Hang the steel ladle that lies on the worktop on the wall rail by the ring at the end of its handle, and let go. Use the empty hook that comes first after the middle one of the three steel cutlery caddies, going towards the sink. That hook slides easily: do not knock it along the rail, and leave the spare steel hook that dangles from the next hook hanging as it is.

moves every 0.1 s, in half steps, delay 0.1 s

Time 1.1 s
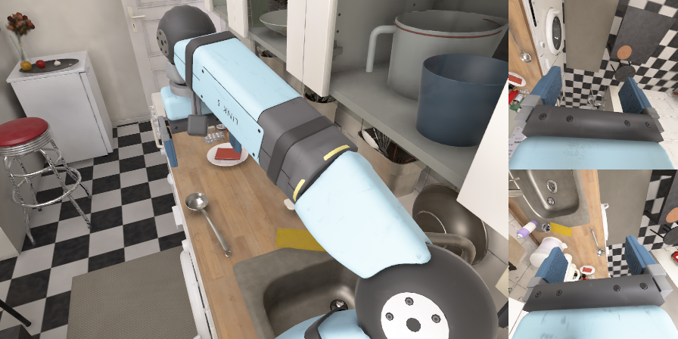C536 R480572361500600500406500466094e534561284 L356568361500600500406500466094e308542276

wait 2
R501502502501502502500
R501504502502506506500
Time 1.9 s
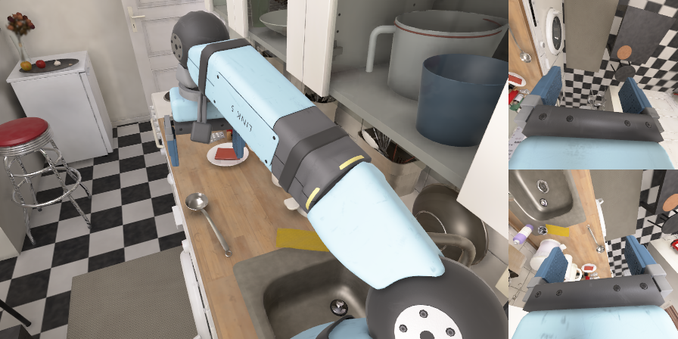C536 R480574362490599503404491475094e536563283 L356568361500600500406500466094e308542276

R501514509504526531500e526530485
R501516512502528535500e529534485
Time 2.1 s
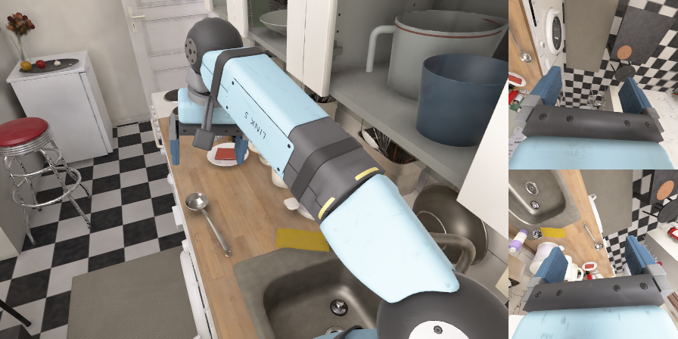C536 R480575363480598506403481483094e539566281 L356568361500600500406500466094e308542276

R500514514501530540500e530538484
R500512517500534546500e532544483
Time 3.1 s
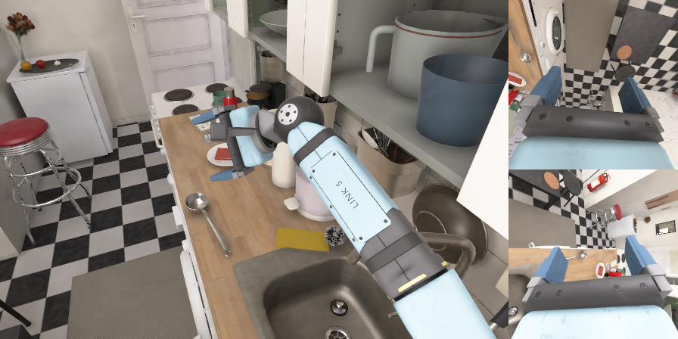C536 R478578375413538532482416552094e556595275 L356568361500600500406500466094e308542276

R499488544453528580500e522572521
R498492547449524581500e518570526
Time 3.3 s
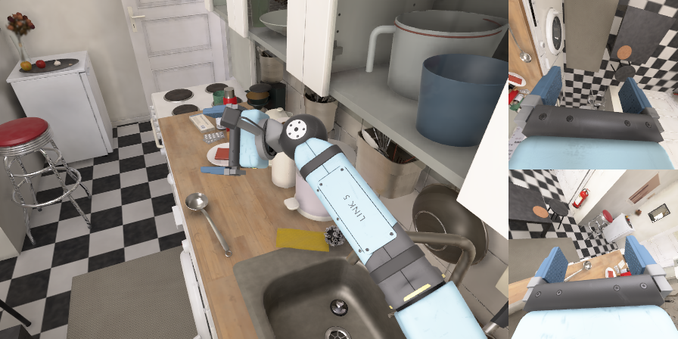C536 R478576380409517538514426566094e559603277 L356568361500600500406500466094e308542276

R498494550444520582500e514568531
R496500551440516582500e509564538
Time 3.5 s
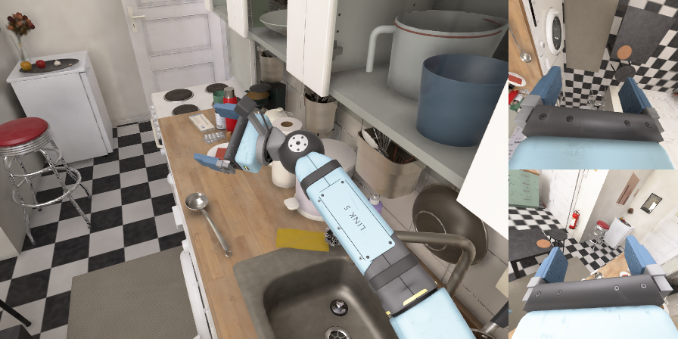C536 R478575385410497544540450577094e561610280 L356568361500600500406500466094e308542276

R493506553437510582500e505560543
R488512554436506580500e501554548
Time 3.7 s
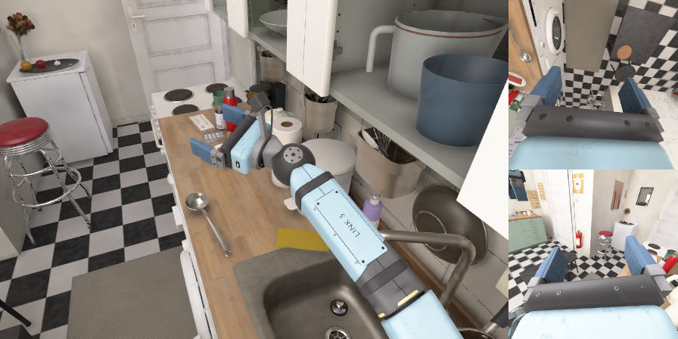C536 R477576391417481552555485582094e562618284 L356568361500600500406500466094e308542276

R481522554432504578500e498546550
R476530553432502573500e494540555
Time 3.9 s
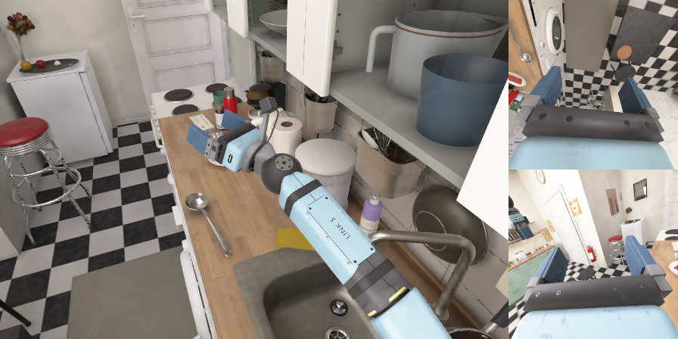C536 R476577397425470560555524580094e563624290 L356567361500600500406500466094e308542276

R468536549432500571500
R460542544433500568500
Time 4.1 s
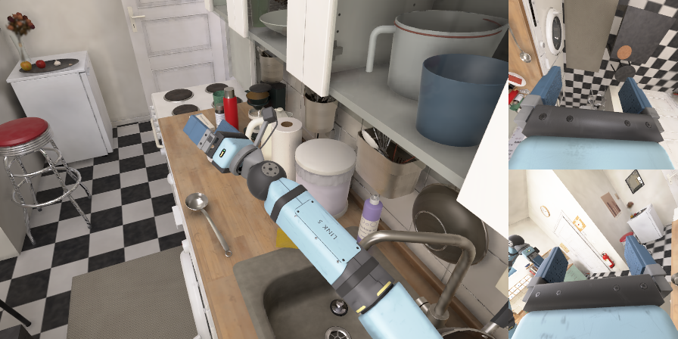C536 R473581403434468568543558569094e562628296 L356567361500600500406500466094e308542276

R454550539432500561500
R449554532435502557500
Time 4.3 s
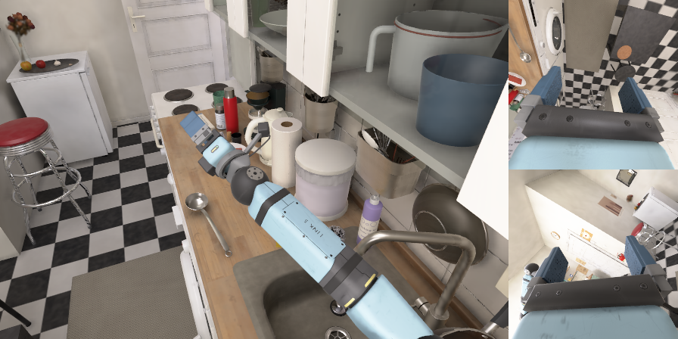C536 R468586408442471576525583550094e560631302 L356568361500600500406500466094e308542276

R448558523436504551500
R447558514437506546500
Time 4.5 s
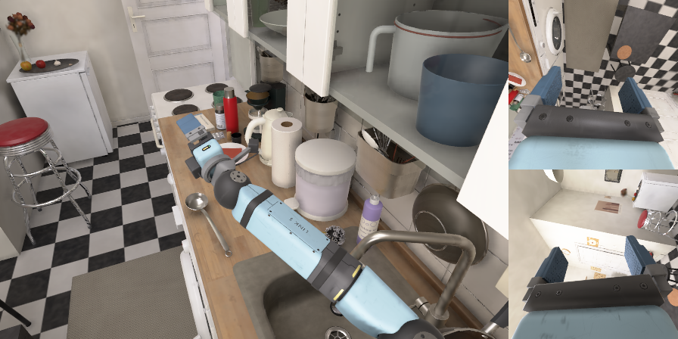C536 R462592411448480583506596527094e559632308 L356568361500600500406500466094e308542276

R450562508441508541500
R451562499444510536500e480488545 Le500498500
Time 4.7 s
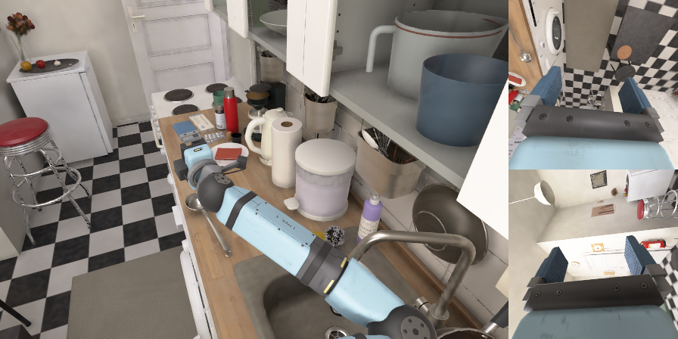C536 R456599412452492588489599503094e557632314 L356568361500600500406500466094e308542276

R457558493448512531500e480478538
R454564486444518531500e478470542
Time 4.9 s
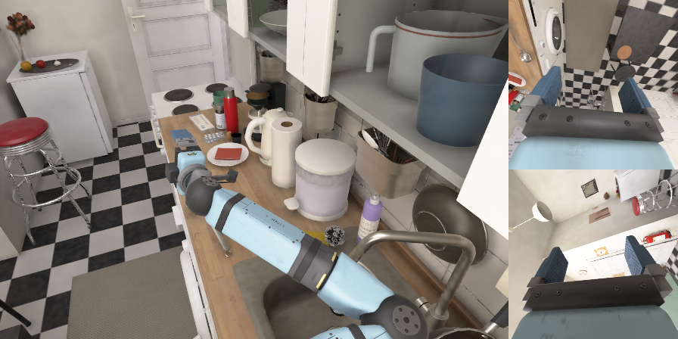C536 R453604413455501590479597488094e555632318 L356568361500600500406500466094e308542276

R459568482445520526500e477470540
R470554481458518517500e481472530
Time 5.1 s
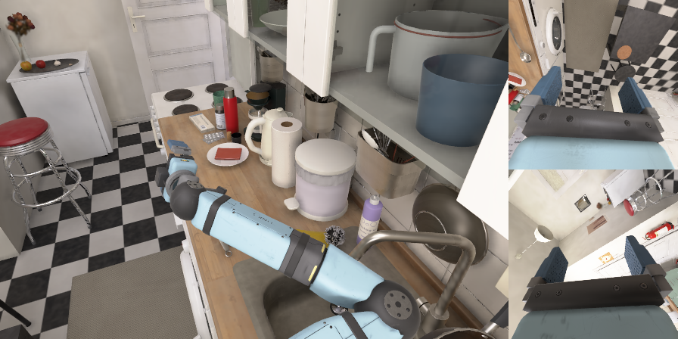C536 R447612410461516591466589469094e552629323 L357567361500600500406500466094e308541276

R482546481465520512500e482474527
R490538478470520509500e487476521
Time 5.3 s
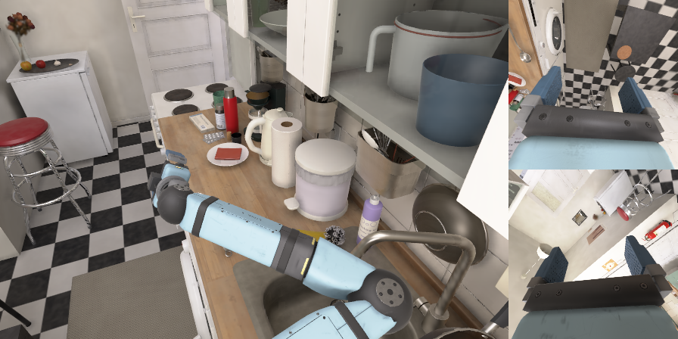C536 R444617408466528590458581459094e550626326 L356568361500600500406500466094e308542276

R493534478474518508500e489476515
R494530480477516506500e487476513
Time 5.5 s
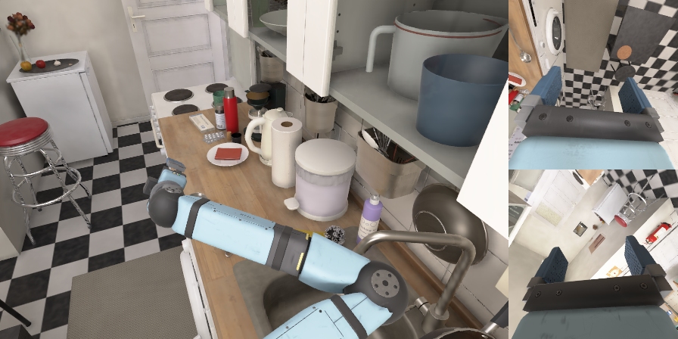C536 R444622406472537589452575454094e549623329 L356567361500600500406500466094e308542276

R498526482481516504500e489480512
R500520486485514503500e492486510
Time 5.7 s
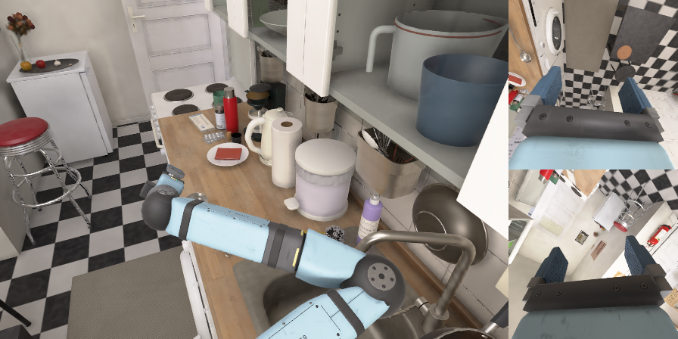C536 R443625404477543587448570451094e548620330 L356568361500600500406500466094e308542276

R502516489489510502500e496490505
R502510492493508500500e498490504
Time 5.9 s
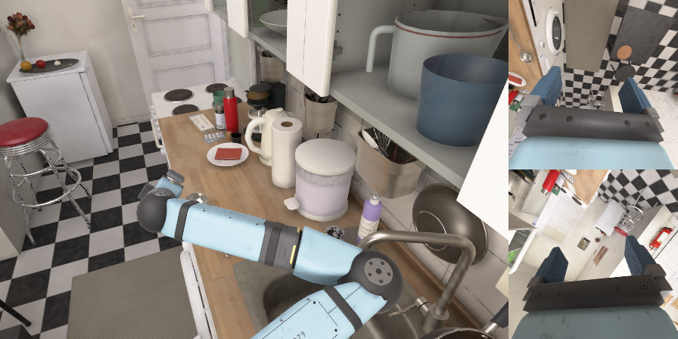C536 R443627402480547586444567450094e547619331 L356568361500600500406500466094e308542276

R501506494496506501500e495490503
hold
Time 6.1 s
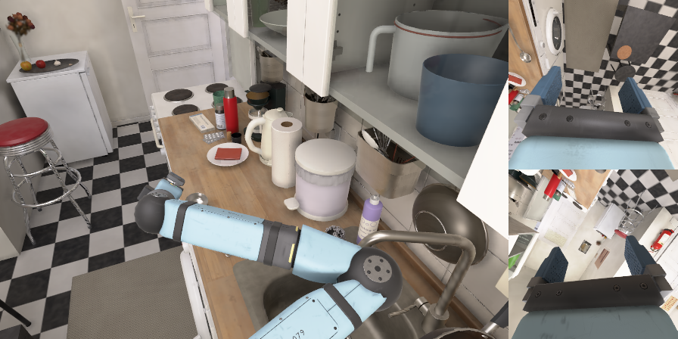C536 R443628401483549585443565451094e546618332 L356568361500600500406500466094e308542276

hold
hold
R503510505496502498500
